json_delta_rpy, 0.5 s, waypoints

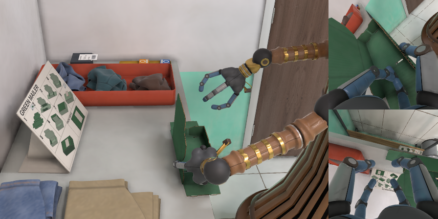R 446 -223 124, 74 -3 -67, 37 85 38, 71, tips 0 -45 179, 46 0 179, 0 45 179, -45 0 179. L 544 115 45, 4 -83 -56, -100 -4 -1, 128, tips 0 75 183, -30 0 147, -3 -73 184, -24 -1 176. Base. Camera 780 1220 976, -8 -84 -53, -100 8 2

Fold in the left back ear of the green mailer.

{"right": {"position": {"x": -0.1, "y": 0.3, "z": 0.2}, "rotation": {"roll": -0.1, "pitch": 0.0, "yaw": 0.0}, "thumb": {"thumb_x": 0.0, "thumb_y": 0.0, "thumb_z": 0.1}, "index": {"index_x": 0.1, "index_y": 0.0, "index_z": 0.3}, "middle": {"middle_x": 0.0, "middle_y": 0.3, "middle_z": 0.5}, "ring": {"ring_x": -0.2, "ring_y": -0.2, "ring_z": 0.5}}, "left": {"position": {"x": -11.3, "y": 0.0, "z": -7.3}, "rotation": {"roll": -0.9, "pitch": 0.6, "yaw": -0.4}, "grip": 0.58, "thumb": {"thumb_x": 0.0, "thumb_y": -11.7, "thumb_z": 0.2}, "index": {"index_x": -2.0, "index_y": -0.2, "index_z": -2.3}, "middle": {"middle_x": 0.9, "middle_y": 7.8, "middle_z": 0.0}, "ring": {"ring_x": -13.6, "ring_y": 1.5, "ring_z": 5.7}}, "base": {"forward": -0.1, "left": 0.1, "turn_left": 0.0}}
